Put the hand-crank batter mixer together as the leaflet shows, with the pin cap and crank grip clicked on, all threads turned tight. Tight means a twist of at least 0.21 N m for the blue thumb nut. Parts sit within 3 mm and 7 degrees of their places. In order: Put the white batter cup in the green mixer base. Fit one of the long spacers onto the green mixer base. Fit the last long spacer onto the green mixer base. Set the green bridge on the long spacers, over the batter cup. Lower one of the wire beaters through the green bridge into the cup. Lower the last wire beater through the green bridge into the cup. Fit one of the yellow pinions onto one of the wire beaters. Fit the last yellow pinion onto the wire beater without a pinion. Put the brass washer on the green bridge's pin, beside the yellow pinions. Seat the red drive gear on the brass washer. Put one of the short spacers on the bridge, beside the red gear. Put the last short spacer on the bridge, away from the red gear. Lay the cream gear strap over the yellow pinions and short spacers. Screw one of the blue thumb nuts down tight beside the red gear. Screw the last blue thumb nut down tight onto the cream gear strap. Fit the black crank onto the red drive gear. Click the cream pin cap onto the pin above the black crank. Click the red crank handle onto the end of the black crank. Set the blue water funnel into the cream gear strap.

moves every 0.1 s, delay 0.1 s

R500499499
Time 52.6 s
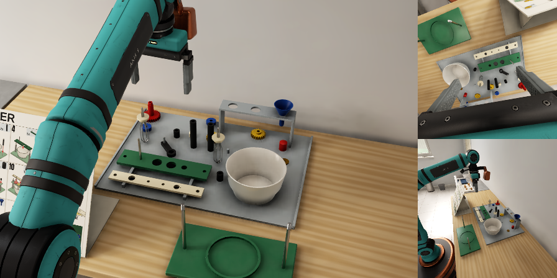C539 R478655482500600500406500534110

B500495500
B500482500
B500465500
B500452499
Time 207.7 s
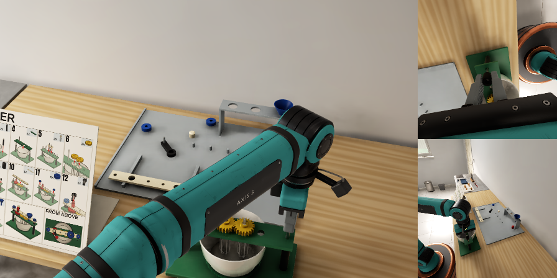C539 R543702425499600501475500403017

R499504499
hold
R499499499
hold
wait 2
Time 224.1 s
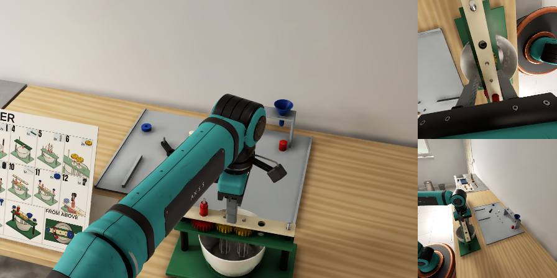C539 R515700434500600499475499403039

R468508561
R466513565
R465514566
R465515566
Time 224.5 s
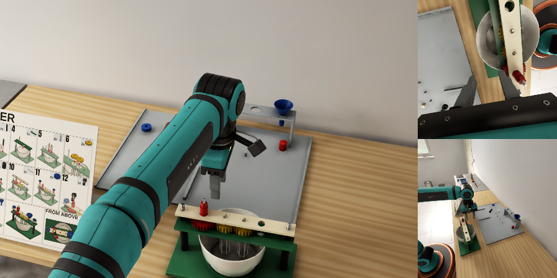C539 R505701454500600499475499403044

R465515566
R466515566
R466515566
R466515567
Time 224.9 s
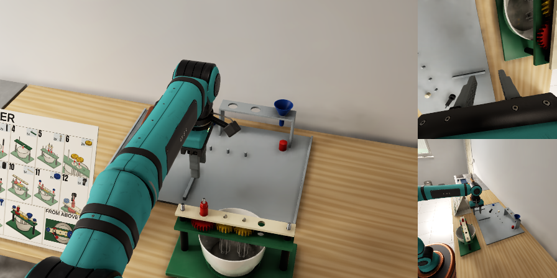C539 R494705476501600499475499403044

R466515566
R466515566
R466515566
R466515566
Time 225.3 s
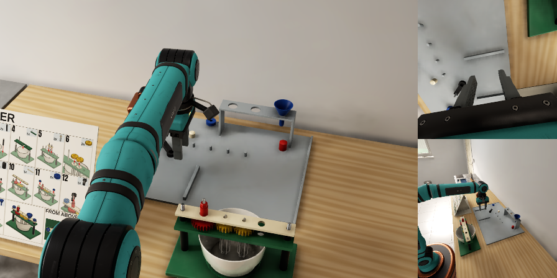C539 R485710495500600499475499403044

R466515566
R466514565
R466514565
R466514565
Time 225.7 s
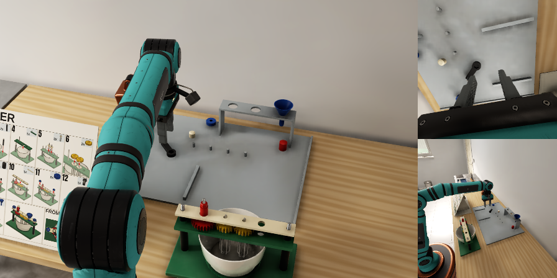C539 R474715517500600499475499403044

R466515565
R468516563
R472521554
R479527542
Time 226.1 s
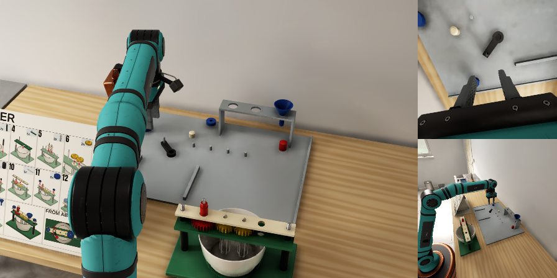C539 R463720539500600499475499403044

R487529525
R494525512
R499516503
R501507499501500500500
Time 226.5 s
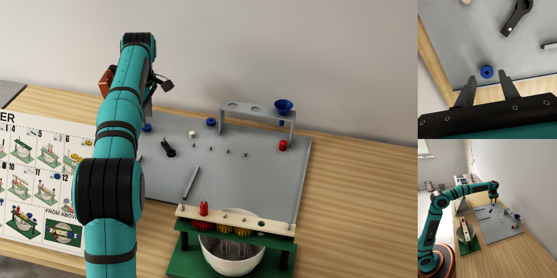C539 R458730550500600499475499403044

hold
hold
hold
hold
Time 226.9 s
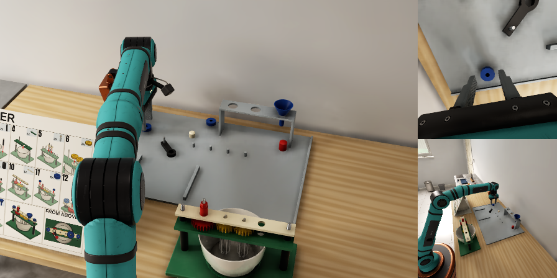C539 R458731550500600500475500403044

hold
R501498498
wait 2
R501503499
R501508499
R501511498
R501511498
R501507498501500501500
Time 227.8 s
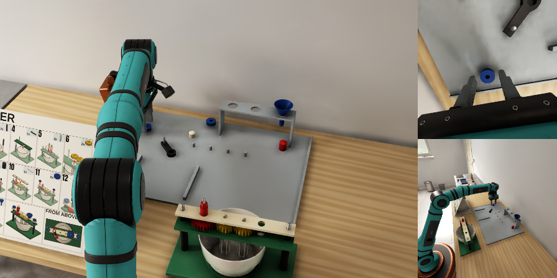C539 R458734550500600499475500403044

hold
hold
R500499499500500500500
hold
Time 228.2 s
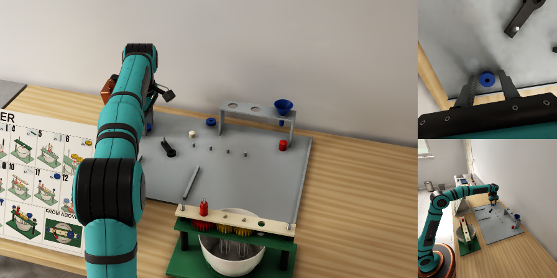C539 R458736550500600500475500403044

R500499499500500500480
hold
hold
hold
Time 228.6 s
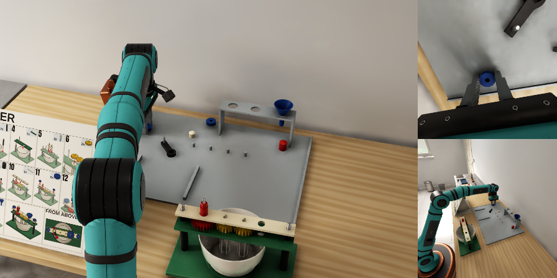C539 R458736550500600500475500403029

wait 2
R501490499
R501481498
R503468491
R506461481
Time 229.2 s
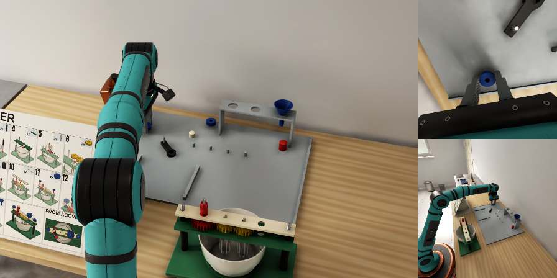C539 R458734550500600500475500403029

R511463463
R515469447
R518475437
R519478432
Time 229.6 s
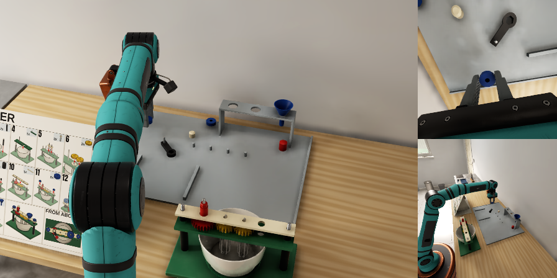C539 R461723541500600500475500403029

R520479431
R521479431
R521479431
R520478431
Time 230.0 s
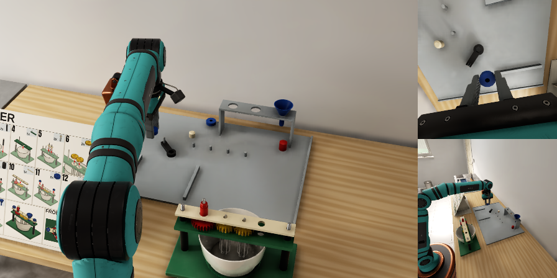C539 R467716516500600501475501403029

R520479431
R520479431
R520479431
R521479431
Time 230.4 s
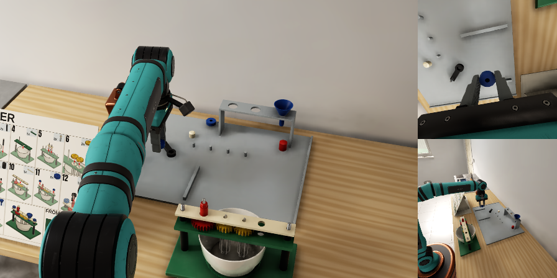C539 R473709494500600501476500403029

R520479431
R520479431
R520479431
R520479431
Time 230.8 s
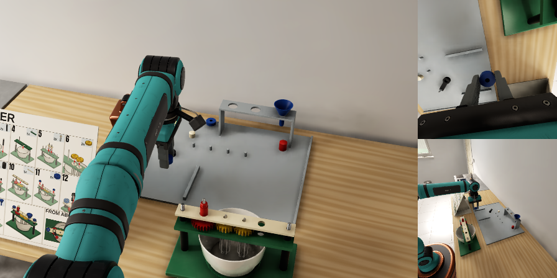C539 R479704475499600501475500403029

R520479431
R519479432
R518481437
R515486444
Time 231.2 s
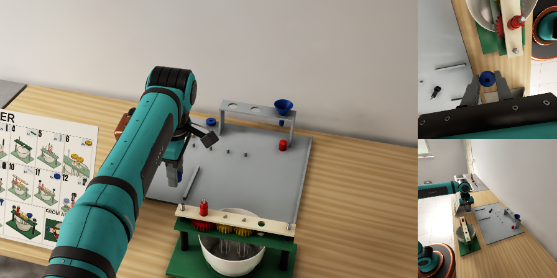C539 R485697453499600501476501403029

R511497462
R506508479
R502510493
R500507498
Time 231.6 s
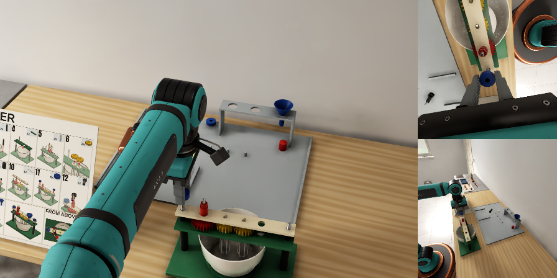C539 R489696438500600500475500403029

hold
hold
hold
hold
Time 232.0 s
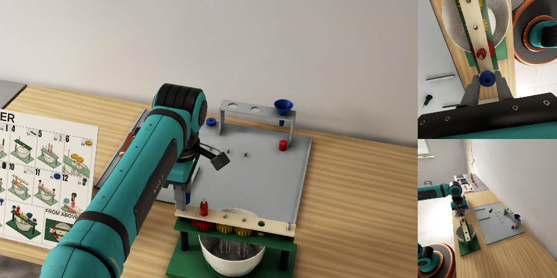C539 R489697438500600500475500403029

hold
hold
R499499499
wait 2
R499501500
R499503500
R499505500
R499505499
R500505499
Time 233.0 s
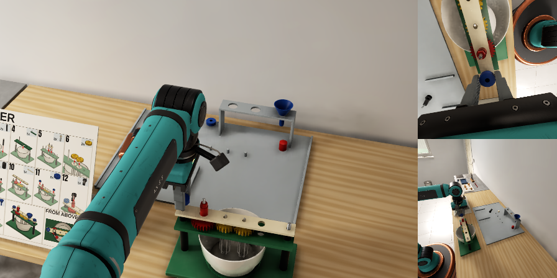C539 R489698438500600500475500403029

R500505499
R500506499
R500506499
R499505499
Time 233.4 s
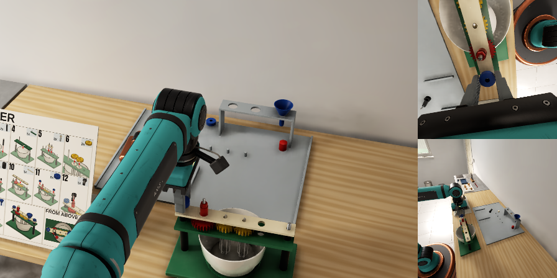C539 R489700438500600500475500403029

hold
hold
hold
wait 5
R500499499500523500500
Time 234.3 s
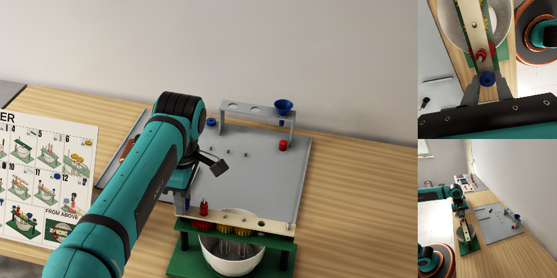C539 R489702438500600500475500403029

R500499499500546500500
R500499499500565500500
R500499499500571500500
R500499499500572500500
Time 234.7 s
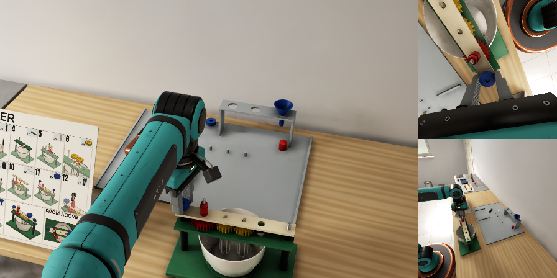C539 R489702438500600500441500419029

R500499499500572500500
R500499499500572500500
R500499499500573500500
R500499499500573499500
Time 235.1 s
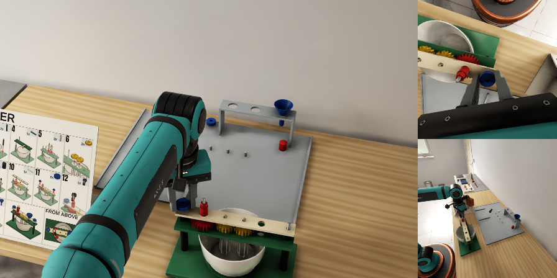C539 R489702438500600500401500487029

R500499499500573499500
R500499499500573499500
R500499499500573500500
R501499499500573500500
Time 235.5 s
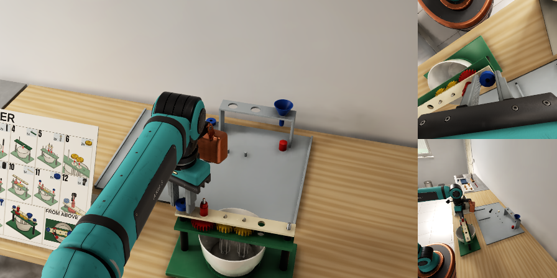C539 R489702438500600500429500571029

R501499499500573500500
R501499499500573499500
R501499499500573499500
R501499498499573500500
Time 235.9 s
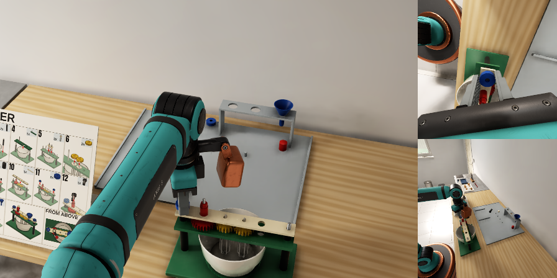C539 R489702438500600500493500600029

R501499498499573500500
R501499498499573500500
R501499498499573500500
R500499498499573500500
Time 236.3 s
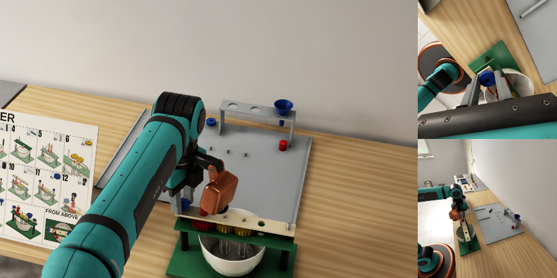C539 R489702438500600500575500566029

R500499498500569500500
R500499498500550500500
R500499498500524500510
R500499498499488500509
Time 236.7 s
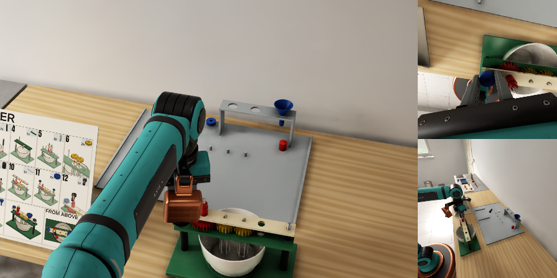C539 R489702438500600500600500506029

R500499498499458500500
R500499499500437500500
R500499499500429500500
R500499499500427500500
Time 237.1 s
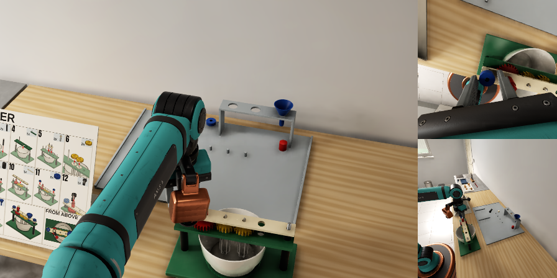C539 R489702438500600499594500533038

R500499499500427500500
R500499500500426500500
R500499499500426500500
R499499499500426500500
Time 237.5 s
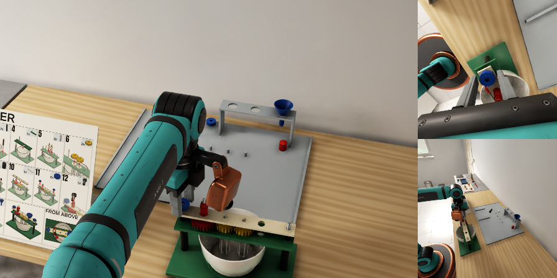C539 R489702438500600499530501595038

R499499499501427500500
R499499499501427500500
R500499499501427500500
R500499499500427500500
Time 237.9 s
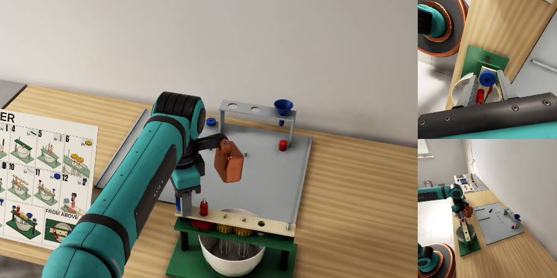C539 R489702438500600500450500587038

R500499499500427500500
R500499499500427500500
R500499499501427500500
R500499499500426500500
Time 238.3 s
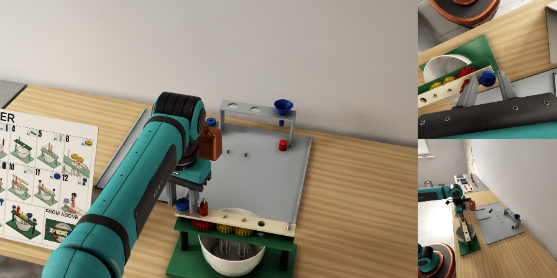C539 R489702438500600500403500523038

R500499499500426500500
R500499499500426500500
R500499499500427501500
R499499499500427501500
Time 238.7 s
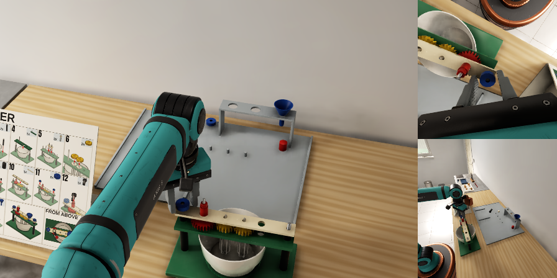C539 R489702438500600500417501444038

R499499499500427500500
R499499499500427500500
R500499499500427500500
R500499499500427500500
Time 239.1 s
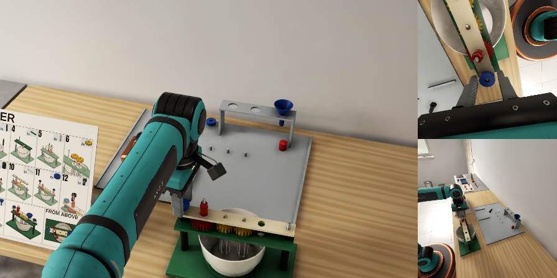C539 R489702438500600500485500401038

R500499499500427500500
R500499499500427500500
R500499499500430500500
R500499499500449500500
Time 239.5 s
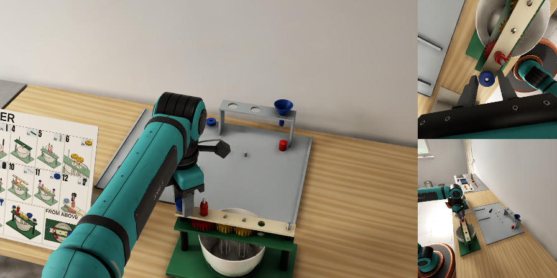C539 R489702438499600500553501415038

hold
hold
hold
hold
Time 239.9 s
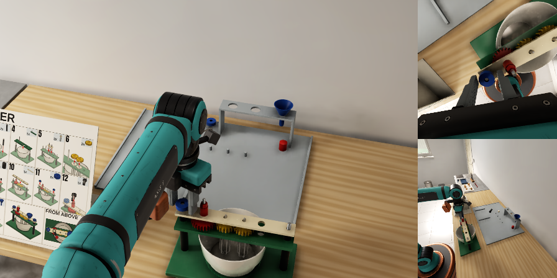C539 R489702438499600500585501447038

hold
R500499499500522500487
R500499500500545500500
R499499500500565500500
R499499499500572500500
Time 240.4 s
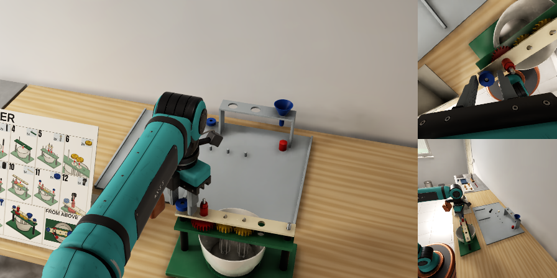C539 R489702438499600500567500426038

R499499499500573500500
R500500498500573500500
R500500499500573500500
R500500499500573500500
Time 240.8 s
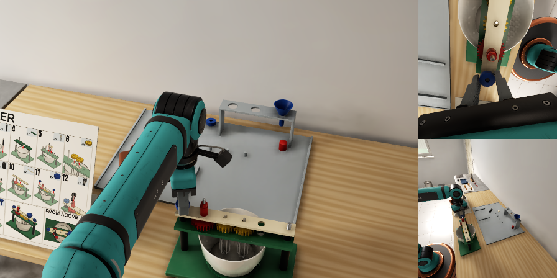C539 R489702438500600500502500400029

R500500499500573500500
R500500499500574500500
R500500499500574500500
R500500499500574500500
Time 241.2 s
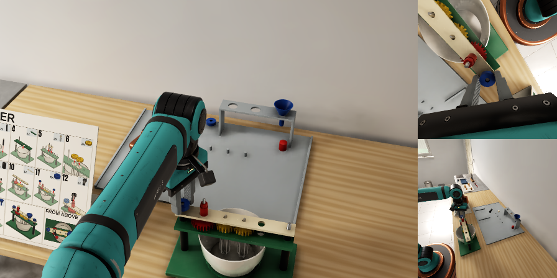C539 R489702438500600500421500438029

R500499499500573500500
R500499499500573499500
R500499499500573499500
R500499499500573499500
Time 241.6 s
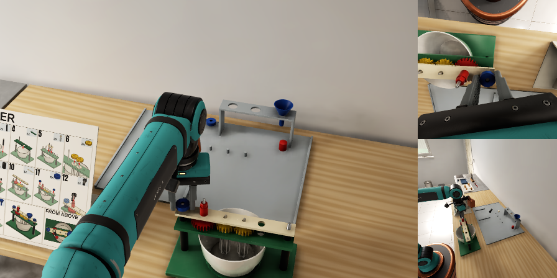C539 R489702438500600500400499505029

R500500499500573499500
R501500499500574499500
R501500499500574499500
R501500499500574500500
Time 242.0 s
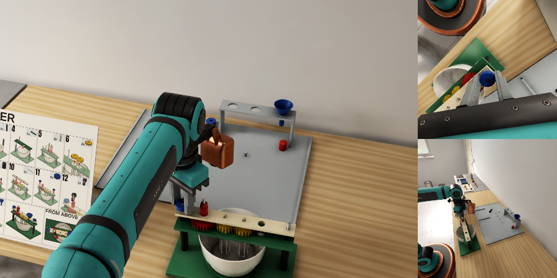C539 R489702438500600500444500583029

R501500499500573500500
R501500499500573500500
R500500498499573500500
R500500498499573500500
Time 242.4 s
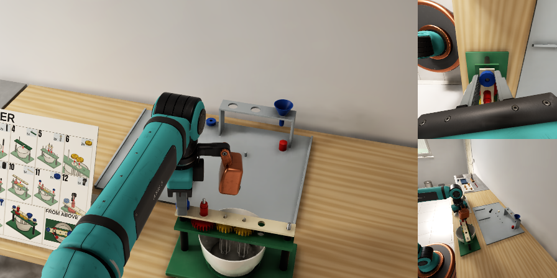C539 R489702438500600500523500597029

R500500498499574500500
R500500499499574500500
R500500499500574500500
R500500499500569500500
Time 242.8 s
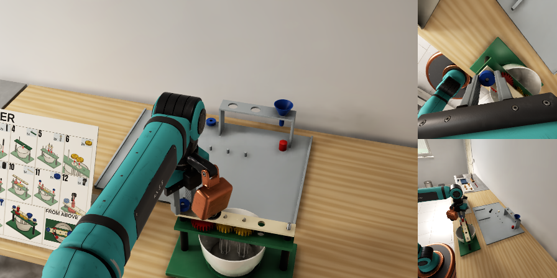C539 R489702438500600500582500558029

R500499499500550500500
R500499499500524500510
R500499499500488500500
R500499499500458500500
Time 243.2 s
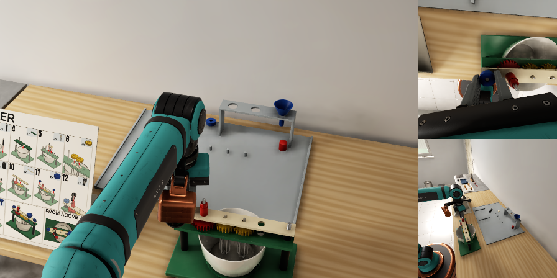C539 R489702438500600499600500499036

R500499499500437500500
R500499499500429500500
R500499499500427500500
R499499499500427500500
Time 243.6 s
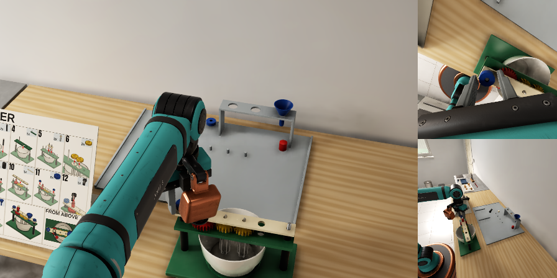C539 R489702438500600499585500552038

R499499499500427500500
R499499499500426500500
R500499499501426500500
R500499499501426500500
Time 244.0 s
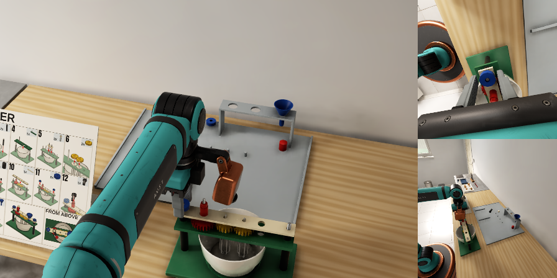C539 R489702438500600499510501600038

R500499499501427500500
R500499499500427500500
R500499499500427500500
R500499499500427500500
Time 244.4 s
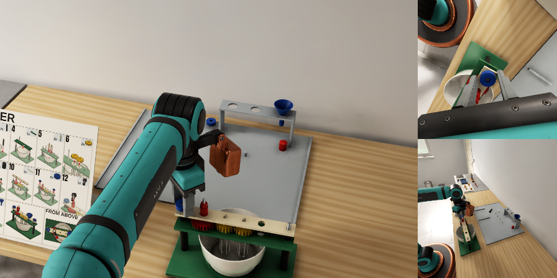C539 R489702438500600500434500575038

R500499499501427500500
R499499499501427500500
R499499499500427500500
R499499499500426500500
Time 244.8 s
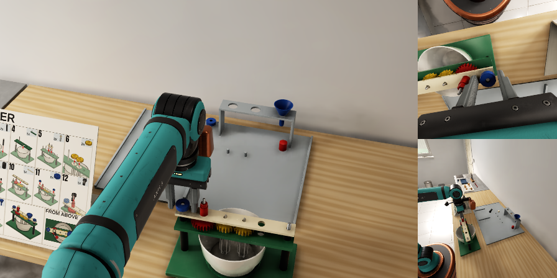C539 R489702438500600501400500503038

R500499499500426500500
R500499499500426501500
R500499499500427500500
R500499499500427500500
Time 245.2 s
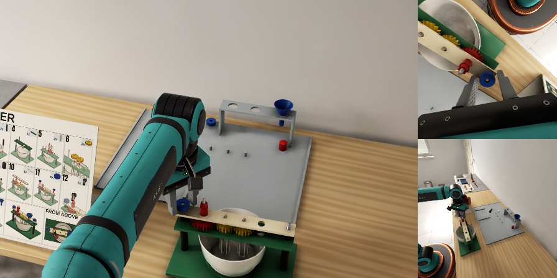C539 R489702438500600501430500428038

R500499499500427500500
R500499499500427500500
R500499500500427500500
R500499500500427500500
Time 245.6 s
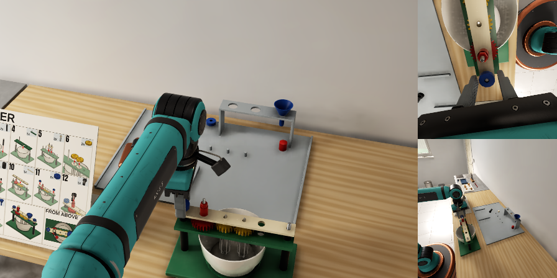C539 R489702438500600501505501400038

R500499499499427500500
R500499499499430500500
R499499499500449500500
R499499499
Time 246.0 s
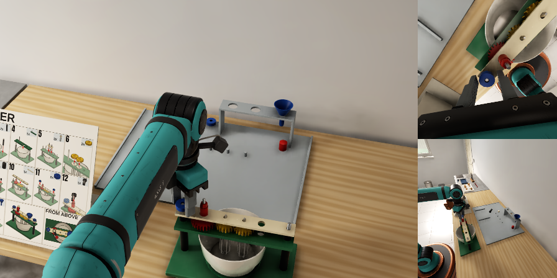C539 R489702438499600500569500428038

R499499499500490500500
hold
hold
R500499499
